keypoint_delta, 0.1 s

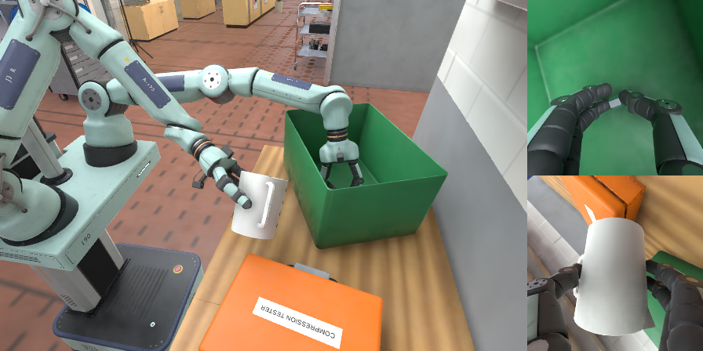R -25 456 461, 69 31 -65, 33 66 67, 98, tips 0 -63 177, 15 57 178, -15 59 178. L 245 597 635, 17 93 -34, -98 20 6, 11, tips 0 17 175, 15 -14 177, -15 -18 178. Camera 627, -1 63 77, 100 1 0

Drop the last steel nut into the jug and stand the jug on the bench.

R500500500505509510496490490t500515500i500489500m500488500 L501500500511498500490502501t500497499i500501500m500505498
